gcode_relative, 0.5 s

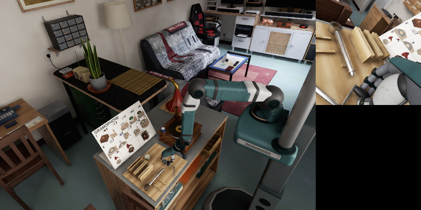R 473 282 41, -1 1 -100, 85 52 0, 11, tips 15 34 124, 24 61 125, 6 59 125. Base. Camera -7 891 1107, 52 -60 -60, -79 -61 -7

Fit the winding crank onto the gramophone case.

G91 G1 X12.3 Y-57.2 Z73.7 A-3.8 B3.2 C-4.6 S0.0
